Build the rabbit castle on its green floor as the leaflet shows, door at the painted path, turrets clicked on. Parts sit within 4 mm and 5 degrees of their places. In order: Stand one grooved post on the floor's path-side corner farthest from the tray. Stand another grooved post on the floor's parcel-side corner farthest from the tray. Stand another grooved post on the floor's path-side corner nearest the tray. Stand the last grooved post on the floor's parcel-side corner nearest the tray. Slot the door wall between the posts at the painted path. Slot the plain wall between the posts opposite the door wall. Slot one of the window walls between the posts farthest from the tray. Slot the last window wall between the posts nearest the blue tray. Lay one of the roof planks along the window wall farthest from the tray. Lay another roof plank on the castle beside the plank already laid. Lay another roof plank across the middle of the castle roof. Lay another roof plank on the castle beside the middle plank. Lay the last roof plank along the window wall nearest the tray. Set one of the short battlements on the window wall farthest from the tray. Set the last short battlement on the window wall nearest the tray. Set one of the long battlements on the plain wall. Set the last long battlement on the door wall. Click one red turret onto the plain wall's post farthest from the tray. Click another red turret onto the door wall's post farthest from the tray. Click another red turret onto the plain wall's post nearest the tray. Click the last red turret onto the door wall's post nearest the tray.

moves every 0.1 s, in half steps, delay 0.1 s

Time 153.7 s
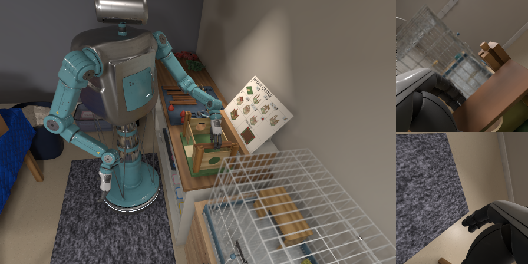C541 R405761412445583512534535413096t515488623i521606624m504606625e362673442 L552699458507597475477526594046t516483624i521422625m504422625e505664551

hold
hold
Lt502466490
L501502502
L501504502
hold
L500500500
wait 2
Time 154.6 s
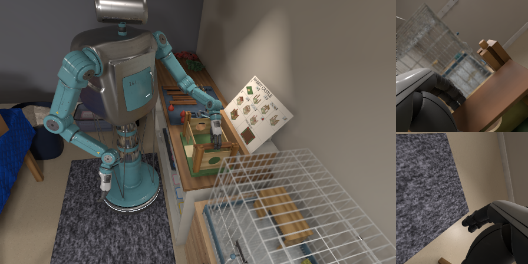C541 R405761412445583512534535413096t515488623i521606624m504606625e362673442 L552700458507597475477526594046t515483624i521422625m504422625e505664551

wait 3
Lt501473493i500518496m500509497
Lt500489498i500507499m500504499
Lt500501500i500499500m500499500
Lt500501500i500499500
Lt500501500i500498500m500498500
Lt500501500i500498500m500498500
Lt500505500i500496500m500495500
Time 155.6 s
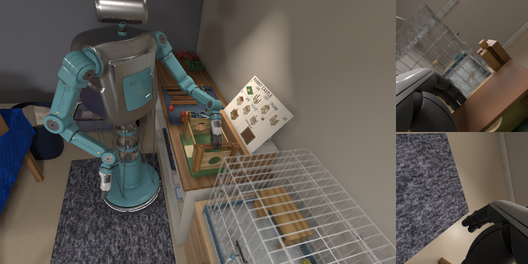C541 R405761412445583512534535413096t515488623i521606624m504606625e362673442 L552700458507597475477526594051t515486624i521420625m504420625e505664551

Li500496500m500497500
Lt500503500i500498500m500499500
Lt500499500i500501500m500502500
Li500502500
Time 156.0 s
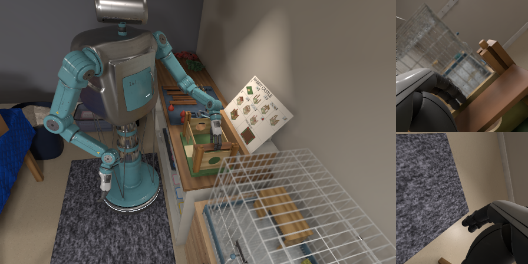C541 R405761412445583512534535413096t515488623i521606624m504606625e362673442 L552700458507597475477526594057t515489624i521417625m504417625e505664551

hold
L501500494
hold
L501500494
L501500494
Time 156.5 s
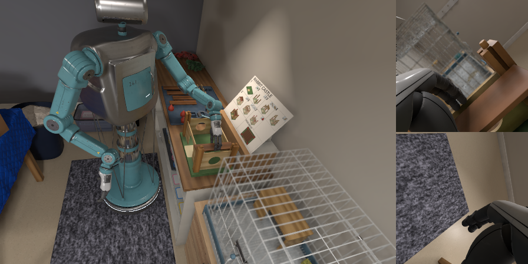C541 R405761412445583512534535413096t515488623i521606624m504606625e362673442 L552700457507597475477526594055t515488624i521418625m504418625e505664551

hold
L500498500
L499498503
L499500503
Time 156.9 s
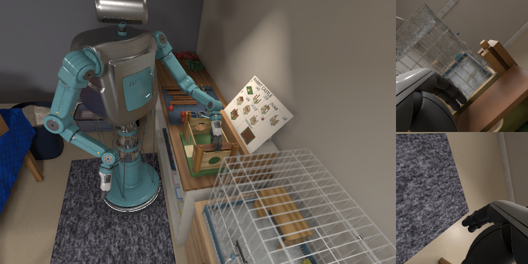C541 R405761412445583512534535413096t515488623i521606624m504606625e362673442 L553700456507597475477526594055t515488624i521418625m504418625e505664550

hold
hold
L500488500t500501500i500499500m500498500
L501474502
L501454502
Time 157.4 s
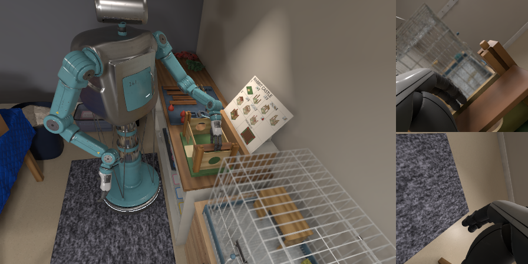C541 R405761412445583512534535413096t515488623i521606624m504606625e362673442 L552699457507597475477526594055t515488624i521418625m504418625e505664551

L500440507t500501500
L501436525502500499500
L505440546503500501500
L508454575
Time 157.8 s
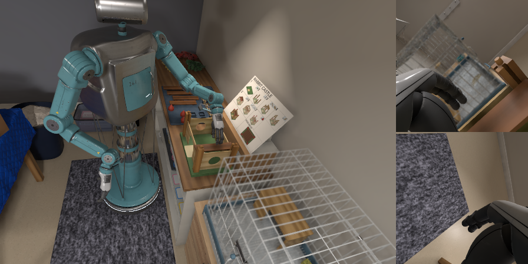C541 R405761412445583512534535413096t515488623i521606624m504606625e362673442 L553688459508597475477526594058t515489624i521417625m504416625e508661553

L509470598504500502500
L509484614507500503500
L509488621507500503500
L507490625506500501500
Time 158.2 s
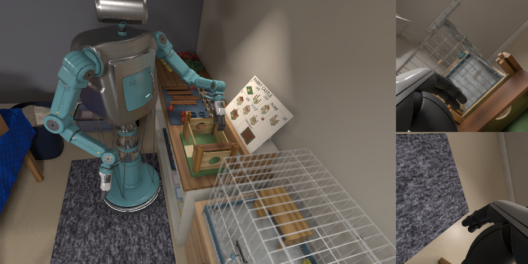C541 R405761412445583512534535413096t515488623i521606624m504606625e362673442 L555680479507597478477523595058t515489624i521417625m504416625e509659569

L503492627506500501500
L499494628507500503500
L493496626507500503500e464462595
L490500624505500504500e455460591
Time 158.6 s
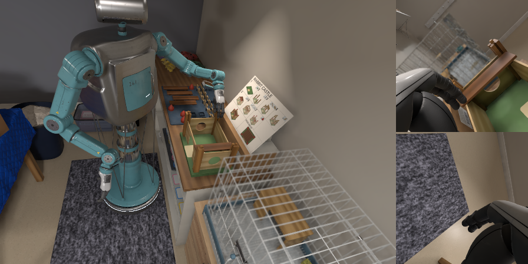C541 R405761412445583512534535413096t515488623i521606624m504606625e361673442 L555678506506598482476519595058t515489624i521417625m504416625e505652592

L485506624505500504500e449456588
L479514621507500503500e440462577
L472526618507500503500e430476562
L467540614507500503500e423494547
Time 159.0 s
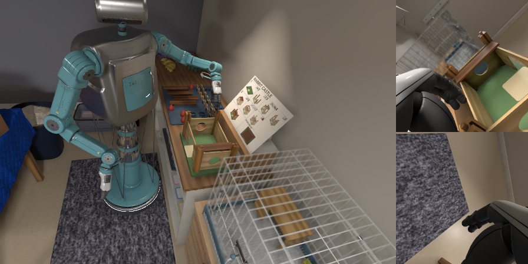C541 R405761412445583512534535413096t515488623i521606624m504606625e361673442 L552679533505599486476515596058t515489624i521417625m504416625e494644610

L464550609506500501500
L459558605506500501500
L454562604508498502500
L448564603508498502500
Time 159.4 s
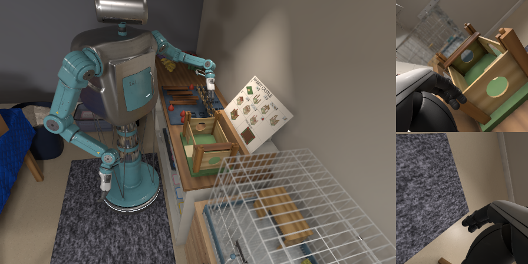C541 R405761412445583512534535413096t515488623i521606624m504606625e361673442 L544688556504599489476512596058t515489624i521417625m504416625e477645618

L444564600507500503500
L440564598507500503500
L438564594507498503500
L435564592507498503500
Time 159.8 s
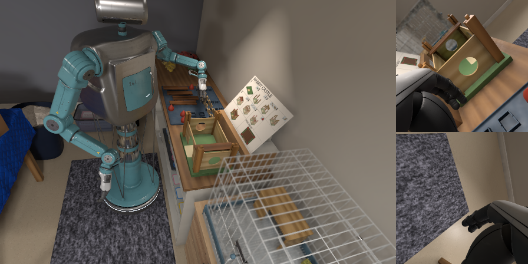C541 R405761412445583512534535413096t515488623i521606624m504606625e361673442 L532702577503600493476507597058t515489624i521417625m504416625e460647619

L434562590506500501500
L432560589506500501500
L430560585507500503500
L435556578507500503500
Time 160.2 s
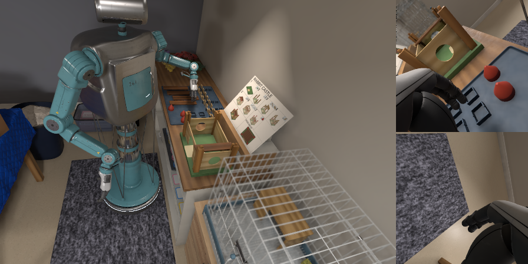C541 R405761412445583512534535413096t515488623i521606624m504606625e361673442 L518715597502600497475504597058t515489624i521417625m504416625e447648618

L443548568506500501500
L458534550
L474522530503500501500
L488512515
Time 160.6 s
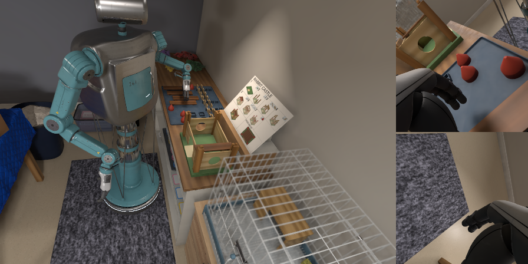C541 R405761412445583512534535413096t515488623i521606624m504606625e361673442 L506725612501600499475501597058t515489624i521417625m504416625e442649617

hold
hold
hold
hold
hold
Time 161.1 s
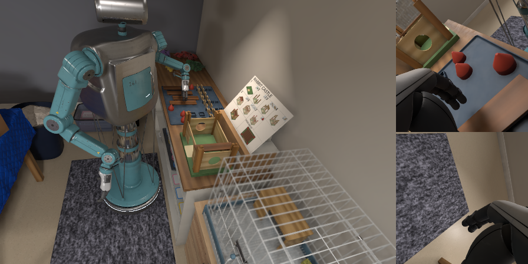C541 R405761412445583512534535413096t515488623i521606624m504606625e361673442 L504727614501600500475500597058t515489624i521417625m504416625e442649617

L500498500
hold
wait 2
L501508497
L501518497
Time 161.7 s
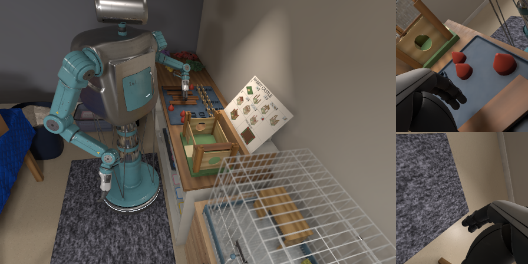C541 R405761412445583512534535413096t515488623i521606624m504606625e361673442 L504726614501600500475500597058t515489624i521417625m504416625e442649617

L501528497
L502536496501500502500
L502538496
L502534499
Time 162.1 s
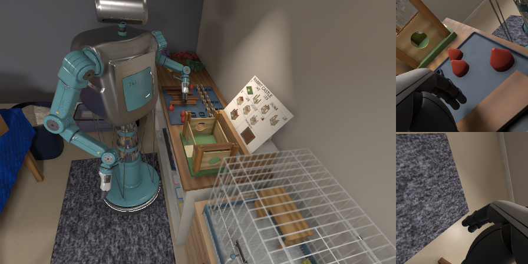C541 R405761412445583512534535413096t515488623i521606624m504606625e361673442 L504732613500600501475499597058t515489624i521417625m504416625e444652615

L500524500
L500514500
hold
hold
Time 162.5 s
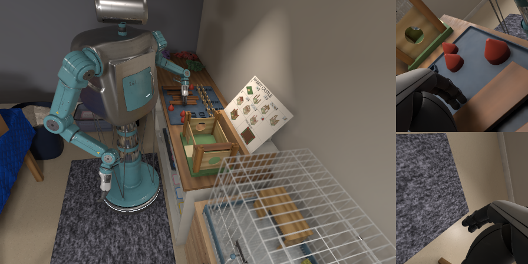C541 R405761412445583512534535413096t515488623i521606624m504606625e361673442 L505737613500600501475499597058t515489624i521417625m504416625e446654614

hold
Lt500494500i500506500m500506500
Lt500489500i500511500m500511500
Lt500495500i500503500m500501500
Lt501484498i500509499m500503499
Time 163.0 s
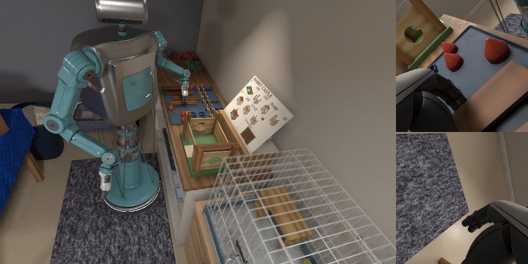C541 R405761412445583512534535413096t515488623i521606624m504606625e361673442 L505738613500600501475499597049t515486625i521422625m504422626e446654614

Lt502471494i500516497m500506498
Lt503465490i499522495m500511497
Lm500511497
Lt503465490i499525494m500514497
Lt503466490i500526494
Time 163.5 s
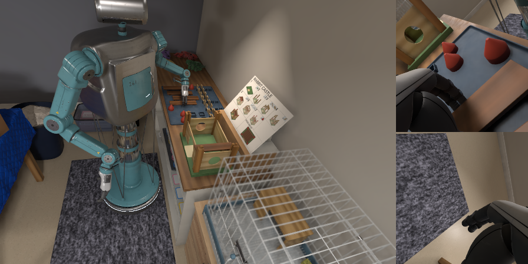C541 R405761412445583512534535413096t515488623i521606624m504606625e361673442 L505738613500600501475499597046t515482624i521421625m504421625e446654614

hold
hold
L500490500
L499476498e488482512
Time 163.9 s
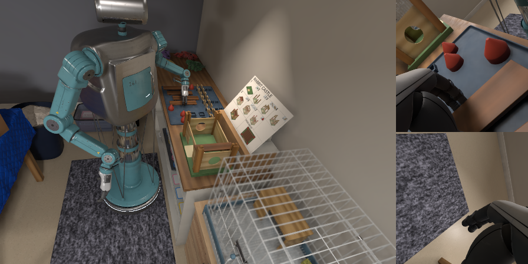C541 R405761412445583512534535413096t515488623i521606624m504606625e361673442 L505737613500600501475499597046t515483625i521422625m504422625e446654614

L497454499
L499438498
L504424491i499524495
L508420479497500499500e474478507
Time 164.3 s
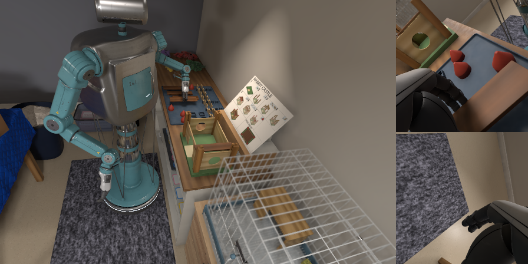C541 R405761412445583512534535413096t515488623i521606624m504606625e361673442 L505726612500600501475499597046t515483625i522422625m504422625e443649617

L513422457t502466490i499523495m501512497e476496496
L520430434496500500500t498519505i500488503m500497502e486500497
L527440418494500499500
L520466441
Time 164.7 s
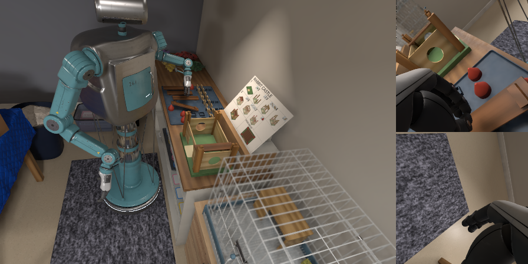C541 R405761412445583512534535413096t515488623i521606624m504606625e362673442 L508710601500600499475501597013t516462620i521437623m504431624e438646618

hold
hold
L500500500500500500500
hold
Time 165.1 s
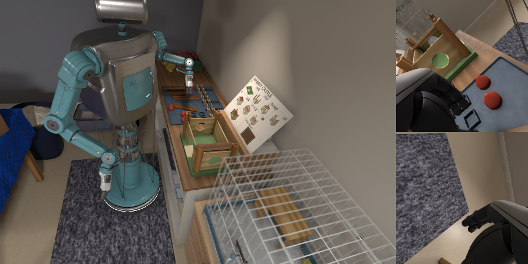C541 R405761412445583512534535413096t515488623i521606624m504606625e361673442 L510707596501600498475502597035t515478624i521428625m504428625e438646618

hold
Lt500501501i500498501
Lt500508502i499490502m500508496
Lt500520502i497478502m501524477
Lt500527500i495473499m502526462
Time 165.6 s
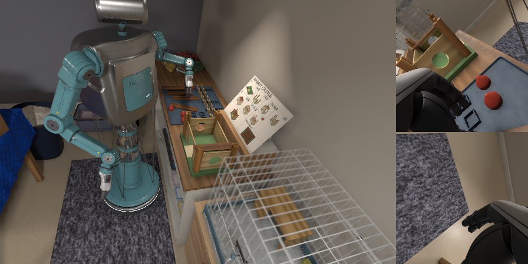C541 R405761412445583512534535413096t515488623i521606624m504606625e361673442 L510707596501600499475502597040t515483626i520422627m504433623e438646618

Lt500526497i495477496m502518460
Li497487496m501506474
Lm500501485
hold
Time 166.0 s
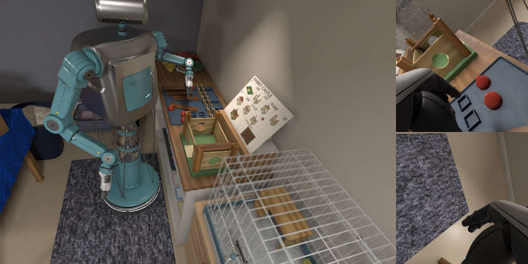C541 R405761412445583512534535413096t515488623i521606624m504606625e361673442 L510707596501600499475502597069t515510624i515398625m506456580e438646618

hold
L506502506500494500500t501497501i500505501
L513504513500484500500t501491501i500511501
L525506525500472500500t501489501i500512500
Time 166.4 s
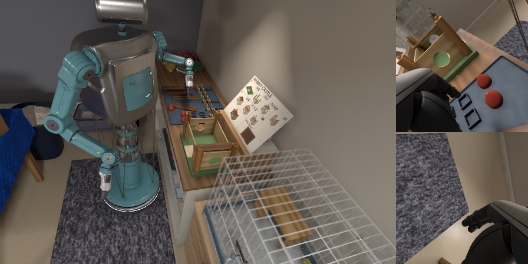C541 R405761412445583512534535413096t515488623i521606624m504606625e361673442 L511708597501600499472502596067t515511623i515401626m506456575e438646618

L536506532500462500500t500487500i500507499
L543508539500452500500t500489500i500506499
L543510544502446499500t499490501i500507501m500500499
L543510546502446499500t500497500i500502500
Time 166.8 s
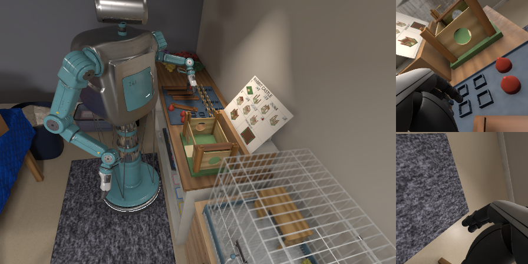C541 R405761412445583512534535413096t515488623i521606624m504606625e361673442 L519709604501600499444502583047t516496624i515412625m506456575e439649616

L540510546500446500500t500494500i500505500
L539510544500444500500t501484499i501515499m501500497
L536510546502444499500t500499500i500502500m501500500
L528508546502446499500t500504500i500495500
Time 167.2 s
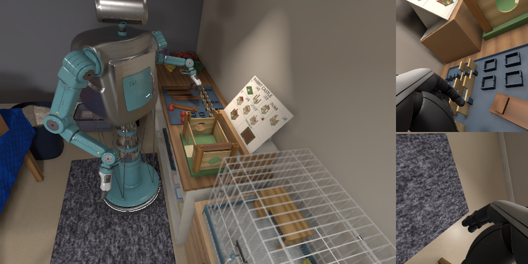C541 R405761412445583512534535413096t515488623i521606624m504606625e361673442 L527712614501600499415501553031t516485625i516422626m506456573e440652614

L524508546502446499500i499490500
L519508547502444499500
L514510545501444502500
L508510547501444502500
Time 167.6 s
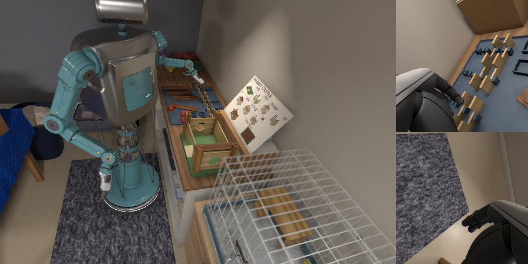C541 R405761412445583512534535413096t515488623i521606624m504606625e361673442 L532713624501600500401501515042t515492625i515414626m507456574e440655611

L503508547502446499500
L495508545502446499500
L491508546500444500500
L484510547501444502500
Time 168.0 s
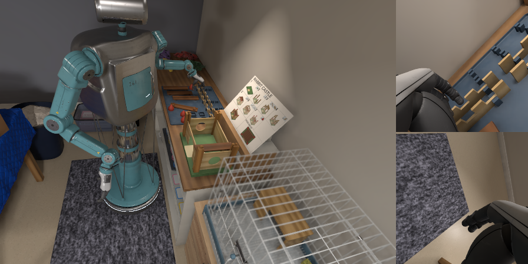C541 R405761412445583512534535413096t515488623i521606624m504606625e361673442 L532715634501600500403501474042t515492625i515414626m507456574e441660607

L480510548501444502500
L475510546501444502500
L470510547501446502500
L466510547501446502500
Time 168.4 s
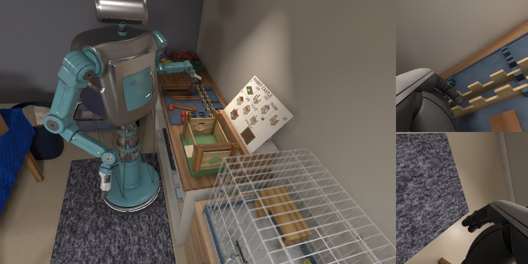C541 R405761412445583512534535413096t515488623i521606624m504606625e361673442 L528717644500600500422500437042t516492625i515414626m507456574e443667600

L461512547500444500500
L458512547500444500500
L456512546501446502500
L459508544501450502500
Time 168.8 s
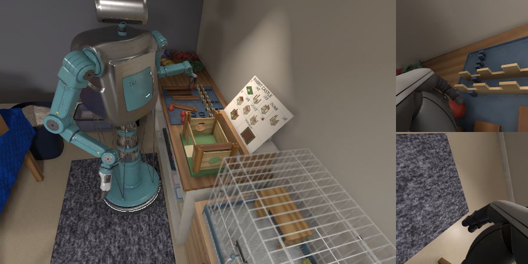C541 R405761412445583512534535413096t515488623i521606624m504606625e361673442 L519720655500600500454500411042t516492625i515414626m507456574e446671594

L463508539501456502500
L473506528501468502500
L483504518501480502500
L491502508501490502500
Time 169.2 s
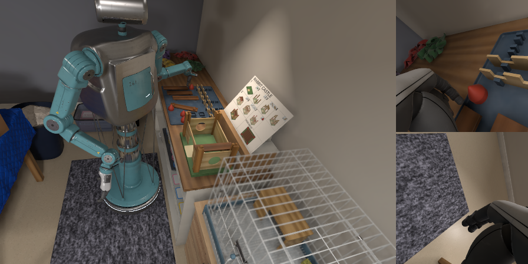C541 R405761412445583512534535413096t515488623i521606624m504606625e361673442 L512721662500600500481500402042t515492625i515414626m507456574e451673592

hold
L500500500500500500500
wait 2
B505496500
B513488501
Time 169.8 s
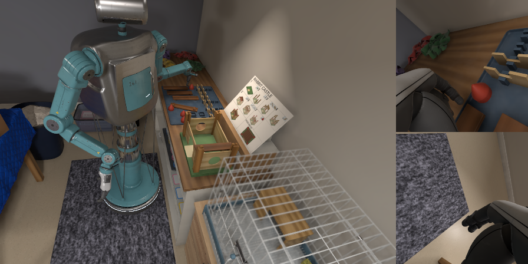C541 R405761412445583512534535413096t515488623i521606624m504606625e361673442 L512721663499600500484500401042t516492625i515414626m507456574e452673592

B522480502
B530473503
B536467503
B541463504
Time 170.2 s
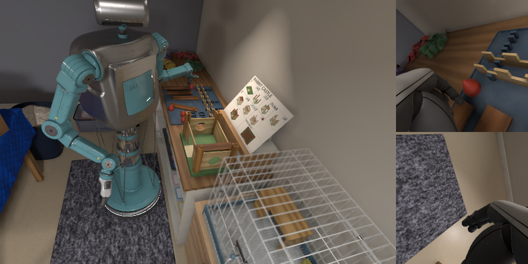C541 R409760400445583512534535413096t515488623i521606624m504606625e365673430 L514721652499600500485500401042t516492625i515414626m507456574e455673580

B545460504
B547458504
B547458504
B545459504
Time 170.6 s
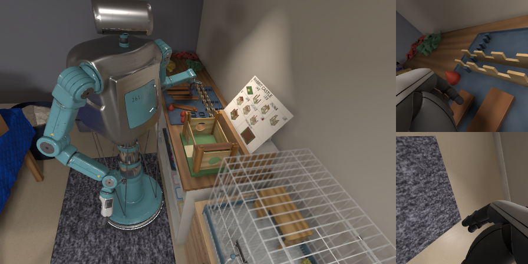C541 R418761375445583511535535413096t515488623i521606624m504606625e374673404 L520721628499600500486500401042t516492625i515414626m507456574e461673555

B541463504
B535468503
B529474502
B522480502
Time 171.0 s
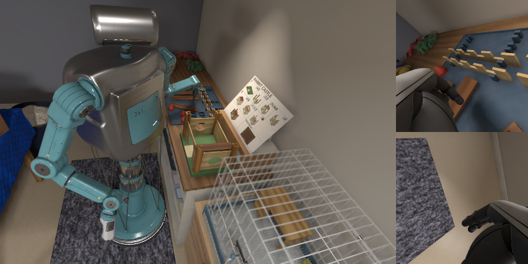C541 R427761351445583511536535414096t515488623i521606624m504606625e383673380 L526721605499600500487500401042t516492625i515414626m507456574e468673532

B513488501
hold
hold
hold
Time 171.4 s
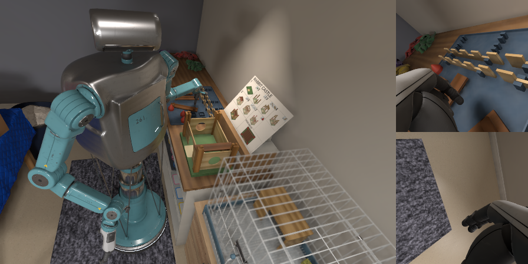C541 R430761342445583511537535414096t515488623i521606624m504606625e386673371 L529721596499600500487500401042t516492625i515414626m507456574e471673524

hold
hold
hold
hold
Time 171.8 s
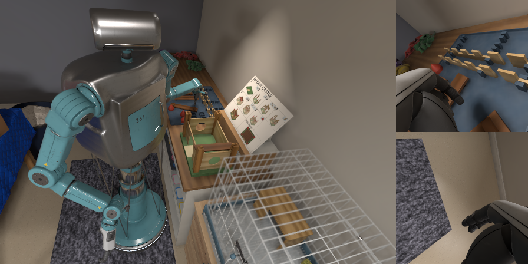C541 R430761343445583510537535414096t515488623i521606624m504606625e385673372 L528721597499600500487500401042t516492625i515414626m507456574e471673524

L502508499
L503516498
L503522498
L503522501
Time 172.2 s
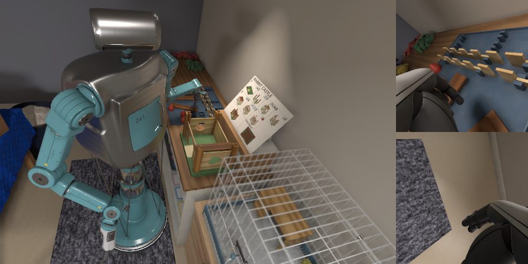C541 R430761343445583510537535414096t515488623i521606624m504606625e385673371 L529723597499600500487500401042t516492625i515414626m507456574e471673524

L503522501
L503518498499500498500
L503512498
hold
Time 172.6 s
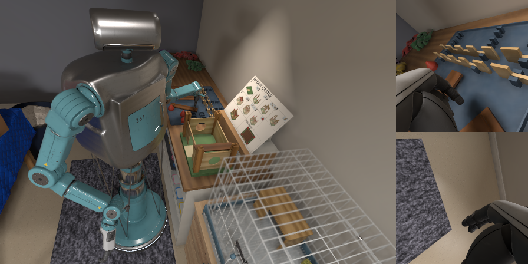C541 R430761343445583510537535414096t515488623i521606624m504606625e385673371 L529728597500600500487500401042t516492625i515414626m507456574e472673523

L500500500
hold
hold
hold
L498500501
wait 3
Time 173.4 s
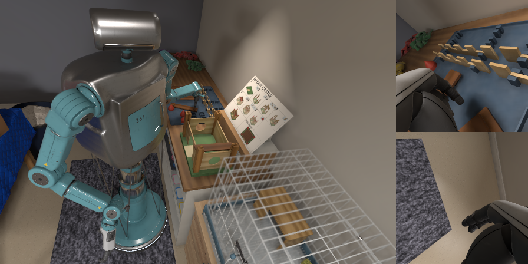C541 R430761343445583510537535414096t515488623i521606624m504606625e385673371 L529728597500600499487499401042t516492625i515414626m507456574e472673523

L500506500
L500512500
L500520500
L500528500
L497532499
